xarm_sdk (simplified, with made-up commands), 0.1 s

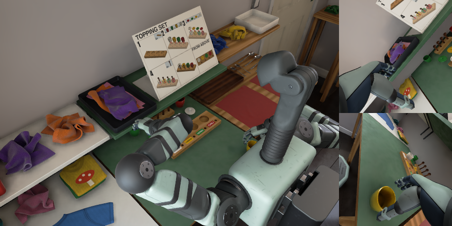R 268 -370 78, -1 1 -100, 75 66 0, 80, tips 13 -7 104, 18 86 105, 4 86 105, -11 86 102. L 452 157 390, 25 0 -97, -97 1 -25, 81, tips 12 8 104, 18 -86 105, 3 -87 105, -10 -87 103. Base. Camera -126 573 1165, 54 -49 -69, -68 -73 -1
right.set_servo_cartesian([268.2, -370.4, 77.6, 179.9, -0.7, 131.3])
right.set_gripper_position(843)
right.move_thumb(12.7, -6.9, 104.3)
right.move_index(17.6, 85.7, 105.4)
right.move_middle(3.5, 85.6, 105.3)
right.move_ring(-10.6, 85.8, 102.2)
left.set_servo_cartesian([451.8, 156.5, 389.5, -165.5, 0.2, -90.4])
left.set_gripper_position(850)
left.move_thumb(12.5, 8.0, 103.7)
left.move_index(17.6, -86.3, 104.9)
left.move_middle(3.4, -87.1, 105.3)
left.move_ring(-10.0, -86.9, 102.5)
base.move(0.0, 0.0, 0.0)

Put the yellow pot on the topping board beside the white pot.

right.set_servo_cartesian([267.6, -370.5, 58.5, 180.1, -0.5, 131.3])
right.set_gripper_position(845)
right.move_thumb(12.8, -7.0, 104.3)
right.move_index(17.6, 85.1, 105.5)
right.move_middle(3.6, 85.6, 105.2)
right.move_ring(-10.6, 85.8, 102.1)
left.set_servo_cartesian([451.9, 156.5, 389.5, -165.5, 0.2, -90.4])
left.move_thumb(12.5, 8.7, 104.2)
left.move_index(17.7, -87.1, 105.3)
left.move_middle(3.3, -87.6, 105.3)
